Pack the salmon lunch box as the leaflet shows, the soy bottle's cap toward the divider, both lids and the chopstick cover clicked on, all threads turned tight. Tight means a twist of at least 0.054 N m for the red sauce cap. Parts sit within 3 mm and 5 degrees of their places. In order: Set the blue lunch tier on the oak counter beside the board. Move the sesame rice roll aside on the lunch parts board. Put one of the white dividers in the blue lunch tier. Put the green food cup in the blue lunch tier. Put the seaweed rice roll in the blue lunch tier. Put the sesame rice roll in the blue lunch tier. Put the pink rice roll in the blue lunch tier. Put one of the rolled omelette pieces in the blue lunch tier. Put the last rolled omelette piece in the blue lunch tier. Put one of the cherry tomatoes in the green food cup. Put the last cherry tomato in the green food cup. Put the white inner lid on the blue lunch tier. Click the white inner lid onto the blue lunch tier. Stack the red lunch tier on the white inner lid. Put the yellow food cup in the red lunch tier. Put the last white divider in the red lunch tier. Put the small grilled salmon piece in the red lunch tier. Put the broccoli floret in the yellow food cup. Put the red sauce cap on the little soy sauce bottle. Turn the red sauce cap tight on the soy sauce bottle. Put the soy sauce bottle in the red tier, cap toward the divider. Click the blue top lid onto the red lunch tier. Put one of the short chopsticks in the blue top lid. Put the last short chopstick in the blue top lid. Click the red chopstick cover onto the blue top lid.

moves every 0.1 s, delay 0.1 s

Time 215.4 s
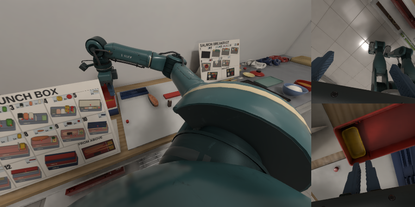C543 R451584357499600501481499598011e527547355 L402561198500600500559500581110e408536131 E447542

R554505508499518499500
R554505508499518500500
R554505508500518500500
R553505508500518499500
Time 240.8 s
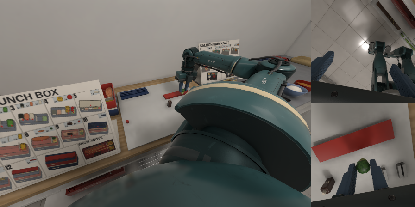C543 R538597384500600501596499528027e590542329 L402561198500600500559500581110e409536130 E447542

R451491483499498500500
R450491483
R450491484
R451491484500499500500
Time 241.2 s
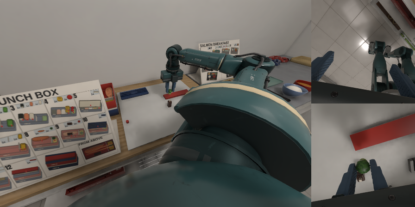C543 R516593376501600500596499530027e580542338 L402561198500600500559500581110e409536130 E447542

R451490484
R451490484500498500500
R450490485
R450491484499499501500e461497519 Le500500501
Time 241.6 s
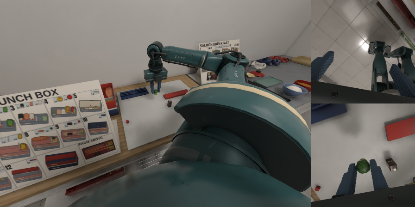C543 R495589369501600500595499532027e566542347 L402561198500600500559500581110e409536130 E447542

R450491484499499501500
R451490484500499500500
R451491484500499500500
R450490484
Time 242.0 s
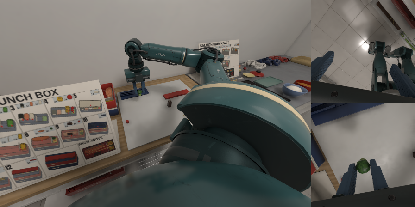C543 R473585362501600500594500533027e547541354 L402561198500600500559500581110e409536130 E447542

R451490484500498501500
R451491484
R451491484500499500500
R451492484500499500500e451490496
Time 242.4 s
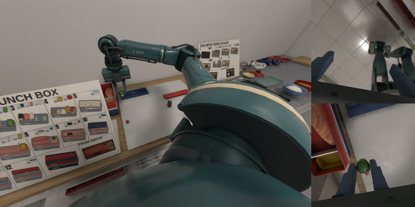C543 R452581355500600500594500535027e526539355 L402561198500600500559500581110e409536130 E447542

R457501486e459493494
R466510489500499501500e467501494
R481510494
R494504498
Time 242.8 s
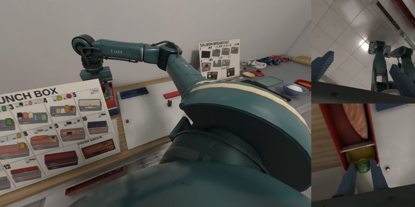C543 R437582350500600499593500536027e513536353 L402560198500600500559500581110e408536131 E447542

hold
hold
hold
hold
R499508501
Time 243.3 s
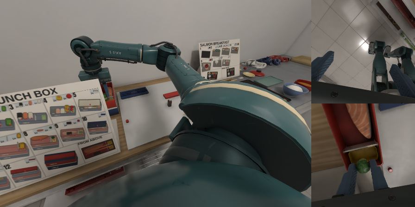C543 R437582350500600500593500536027e512537353 L402560198500600500559500581110e408536131 E447542

R499516502
R499522502
R500523501
R501517500
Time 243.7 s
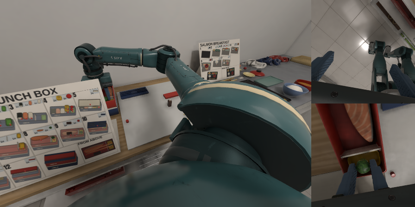C543 R436590351500600499593500536027e512541353 L402560198500600500559500581110e408536131 E447542

R500510500
R500504500
R500501500500500500503
R500500500
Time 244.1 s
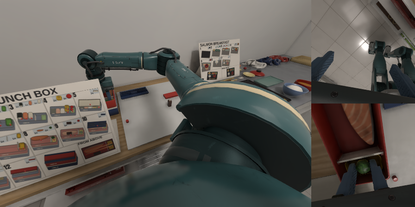C543 R437593351500600500593500536027e512542353 L402560198500600500559500581110e408536131 E447542

hold
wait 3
R500501500500500500510
hold
hold
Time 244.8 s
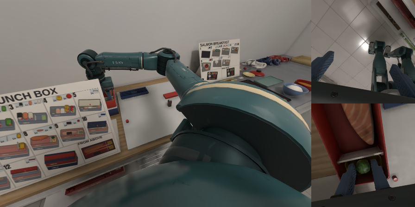C543 R437593351500600500593500536038e512542353 L402560198500600500559500581110e408536131 E447542

R499500499
R498500499
R498500499
hold
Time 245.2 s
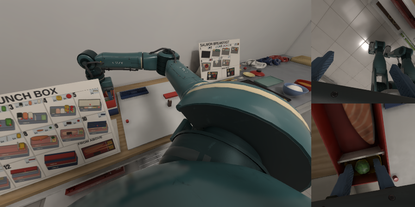C543 R436593350500600500593500536040e511542353 L402560198500600500559500581110e408536131 E447542

R499500500
hold
hold
R501500501
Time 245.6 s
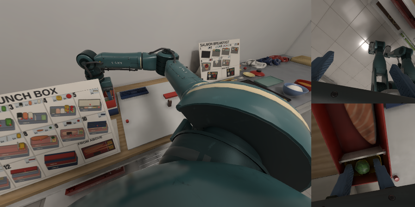C543 R436593350500600500593500536040e511542353 L402560198500600500559500581110e408536131 E447542

R502500501
R503500501
R502500501
hold
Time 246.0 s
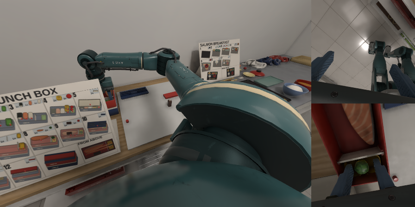C543 R437593351500600500593500536040e512542353 L402560198500600500559500581110e408536131 E447542

hold
R501500500
R501500500500500500497
hold
R500498500
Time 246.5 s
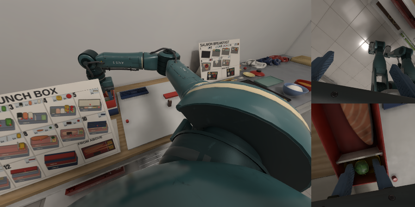C543 R437593351500600500593500536037e512542353 L402560198500600500559500581110e408536131 E447542

R500483500
R503469501
R515470504500501500500
R530481507500503500500
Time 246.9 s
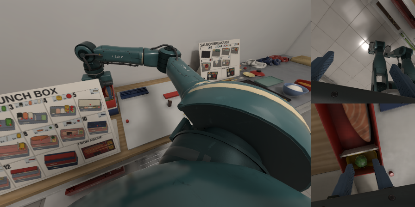C543 R440584352500600500593500536037e515538354 L402560198500600500559500581110e408536131 E447542

R541491510500504500500
R545499509500504499492
R544508501500504499500
R540516492500505500500
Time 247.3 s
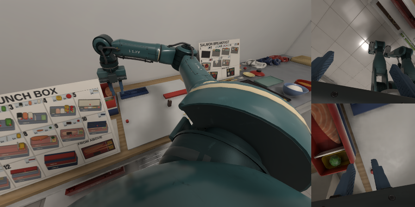C543 R458583354500600500595500530029e533539355 L402560198500600500559500581110e408536131 E447542

R530525481500505500500
R519531473499505499500
R511533469499504499500
R507531469500504500500e504505500
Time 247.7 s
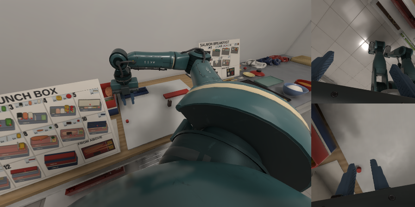C543 R468595344500600500597500523029e542543355 L402560198500600500559500581110e408536131 E447542

R501525472
R495519477
R495511487
hold
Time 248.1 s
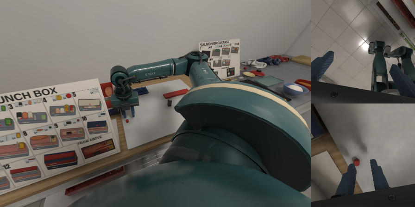C543 R467603334500600500598500521029e540544355 L402560198500600500559500581110e408536131 E447542

R500500500
hold
R499501500
R494507499
R489513498
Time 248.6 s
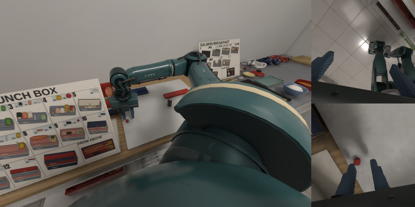C543 R466604334500600500598500521029e538545355 L402560198500600500559500581110e408536131 E447542

R491515498
R496514500
R499509500
hold
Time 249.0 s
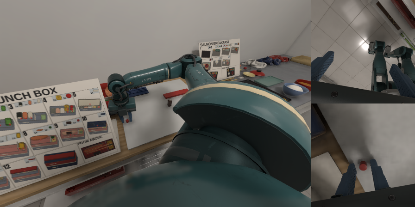C543 R463610334500600500598500521029e536547355 L402560198500600500559500581110e408536131 E447542

hold
R500500500500500500471
hold
hold
hold
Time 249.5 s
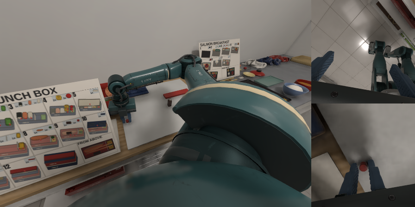C543 R463610334500600500598500521015e536547355 L402560198500600500559500581110e408536131 E447542

hold
hold
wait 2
R513487507500492500500
R526476514500481500500
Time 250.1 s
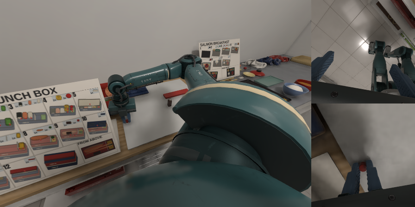C543 R466608335500600500597500525014e538546355 L402560198501600500559500581110e408536131 E447542

R533477517500468500500
R533484518500457499500
R529490518500451499500
R526494516500450500500
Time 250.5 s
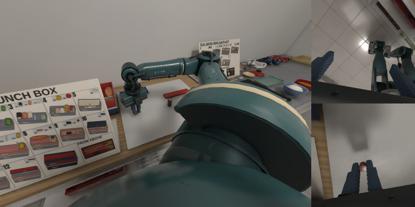C543 R479600343500600500566500575014e554544352 L402560198500600500559500581110e408536131 E447542

R524496515500450500500
R524496515500450500500
R524495515501450500500
R524495515501450500500
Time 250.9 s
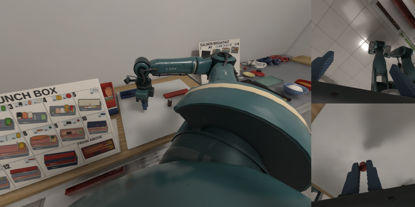C543 R490598349500600500498500600014e565543348 L402560198500600500559500581110e408536131 E447542

R524495515500449500500
R524496515500449500500
R524496515500450500500
R524496515500450500500
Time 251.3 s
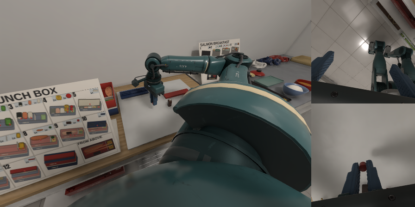C543 R500596356499600500430500572014e574542342 L402560198500600500559500581110e408536131 E447542

R524495515500450500500
R523495515501450500500
R523495515501450500500e514501488 Le499500500
R524497515500450500500e513502490
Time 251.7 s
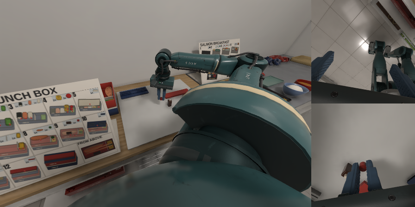C543 R510594362499600500400499505014e582542337 L402560198500600500559500581110e408536131 E447542

R523501514500451500500e512501490
R521505512500456499500e511500491
R513504508500473499500e505501495
hold
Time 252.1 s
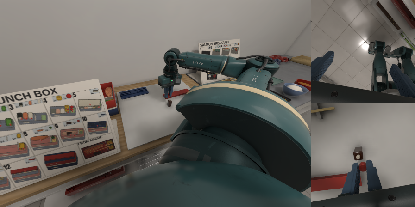C543 R519596368500600499414499448014e585542333 L402560198500600500559500581110e408536131 E447542

hold
hold
R504502495500488501500
R508505490501478501500
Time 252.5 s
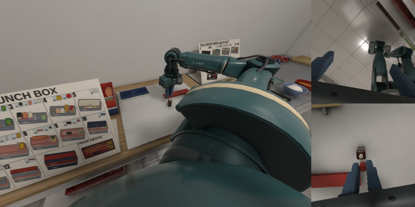C543 R519596367500600499419499442014e586542332 L402560198500600500559500581110e408536131 E447542

R506504492501484500500
R502502497500494500500
R500503500
R500505500
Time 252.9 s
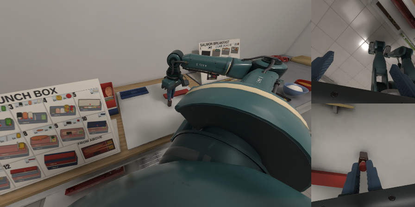C543 R521597365499600500428499430014e588542330 L402560198500600500559500581110e408536131 E447542

R500506500
R500506500
hold
hold
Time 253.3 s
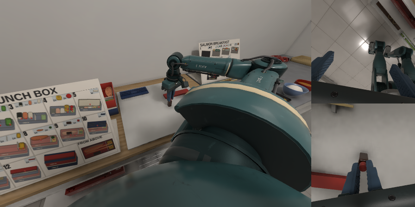C543 R521599365499600500428499430014e588542330 L402560198500600500559500581110e408536131 E447542

hold
R500502500499522500500
R500503500499544500500
R500503500499553500500e500501501
R500503500500553500500
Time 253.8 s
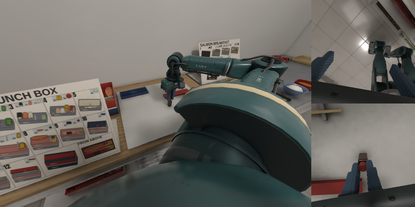C543 R521599365499600500406499465014e588542330 L402560198500600500559500581110e408536131 E447542

R500503500499553500500
R500503500499554500500
R500503500499554500500e500502501
R500503500500554500500
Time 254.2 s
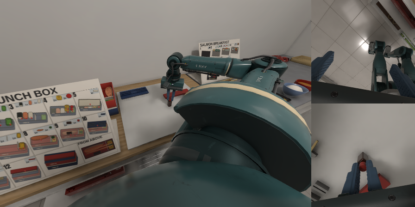C543 R521599365499600500409500542014e588542330 L402560198500600500559500581110e408536131 E447542

R500503500500554500500
R500503500499554500500
R500503500499553500500e500502501
R500503500499553500500
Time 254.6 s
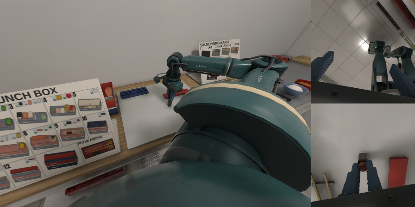C543 R521599365499600500466500594014e588541330 L402560198500600500559500581110e408536131 E447542

R500503500499554500500
R500503500500554500500
R500503500500554500500e501501500
R500503500499554500500
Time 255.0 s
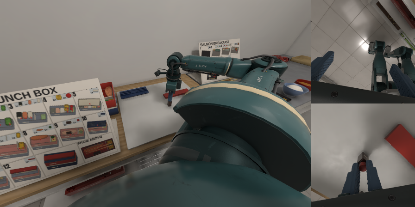C543 R521599365499600500543500590014e588541330 L402560198500600500559500581110e408536131 E447542

R500503500499554500500
R500503500499553500500
R500503500499553500500e500502501
R500503500499554500500
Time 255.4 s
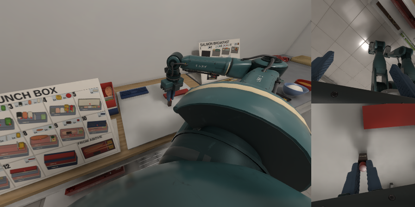C543 R521599365499600500594501533014e588541330 L402560198500600500559500581110e408536131 E447542

R500502500499554500500
R500503500499554500500
R500503500499554500500e500502500 Le499500500
R500502500499553499500
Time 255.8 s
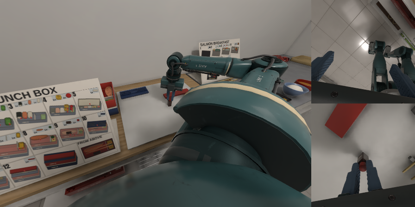C543 R521599365499600500589501455014e588541330 L402559198500600500559500581110e408536131 E447542

R500502500499553499500
R500503500499554500500
R500502500500554500500e501501500
R501502500500550500500
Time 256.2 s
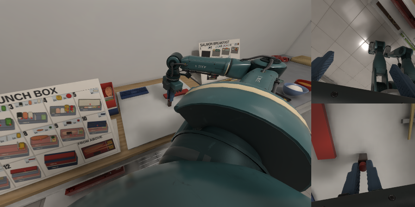C543 R521599365499600500531500405014e588542331 L402560198500600500559500581110e408536131 E447542

R500502500499532500500
hold
hold
hold
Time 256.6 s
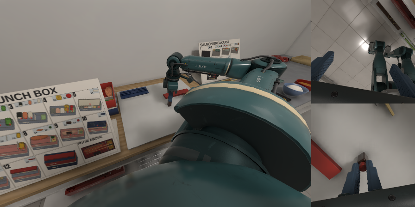C543 R521599365499600500494500400014e588542331 L402560198500600500559500581110e408536131 E447542

R501501499
R501500499500500500515
R500499500500500500508
hold
R500500500
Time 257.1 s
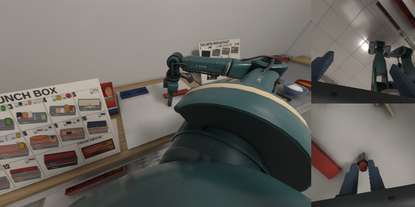C543 R521599365499600500494500400022e588541330 L402560198500600500559500581110e408536131 E447542

R500500500500497500500 L501500502501500500460
R500500500500479500500 L507500513504502497460e499494502
R500500500500459500500e500501501 L513501524507505494460
R500500500500450500500 L517501530508506493460
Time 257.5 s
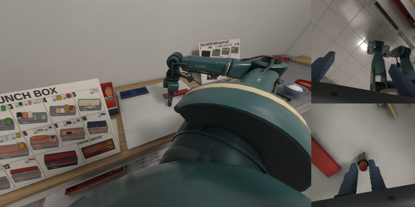C543 R521599365499600500515500401022e588542330 L404560202503600504561495579097e407534132 E447542

R500499500501448500500 L520501533509506492460
R500499500501448500500 L522500534510505491467
R500500500500448500500 L524500535510504490500
R500500500500448501500e501503500 L526501536510504489500
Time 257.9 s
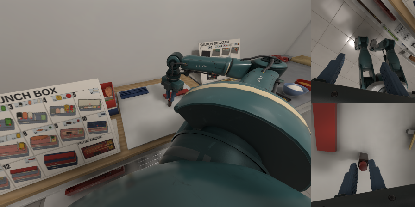C543 R521599365500600500580500440022e588541331 L413560217516597517565477572061e402531138 E447542

R500500500500449501500 L528501536510504488500
R500499500501449500500 L530500536509503487500e489492518
R500500500501448500500e500500501 L532500537508502487500
R500501500500448500500 L534500537508502486500
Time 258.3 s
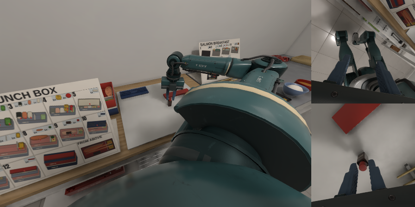C543 R521599365500600500599500513022e588542330 L425560232534590528563456564051e397528147 E447542

R500500500500448500500 L535501536507501485500
R500499500500448501500 L535500534506500484500
R500500500500448501500e501502500 L536500533506499483500
R500500500501448500500 L536499531505499482500e489503527
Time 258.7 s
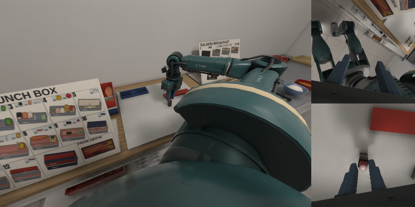C543 R521599365499600499561501579022e588542330 L440560248553577535552438559051e391529159 E447542

R500500500501448500500 L535498530504499482500e490502529
R500501500500448500500 L534498528503498482500e491506530
R500501500500449500500 L534498527501497482500
R500500500500449501500e500502501 L533497526501497482500
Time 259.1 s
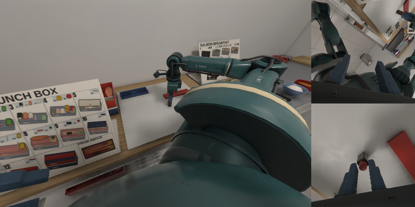C543 R521599365500600500498500600022e588542330 L453560259568562539535425556051e388530168 E447542

R500500500500448501500 L533496524501497482500
R500500500501448500500 L531495523500497482500
R500500500501452500478 L529494522499497482500
R500500500500470500500 L528494522498496482500
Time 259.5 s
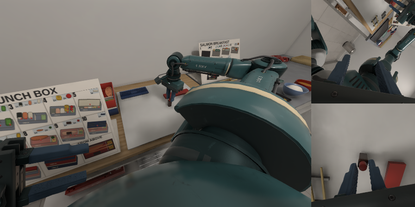C543 R521599365499600500422499563022e588541330 L469558271581539543509418557051e385538186 E447542

R500500500500489500500 L527494522498496482500
L525494521498496482500
L523494520497496482500
L521495521496496482500
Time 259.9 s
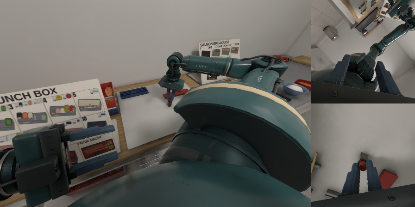C543 R521599365499600500412500548014e588541330 L480556281587518547484421560051e386549199 E447542

R500500500500504500500 L520495521496495483500
R500501500499522500500e501503501 L518496521496495483500
R500503500499542500500 L517497521495495483500
R500503500499551500500 L515498523494494484500
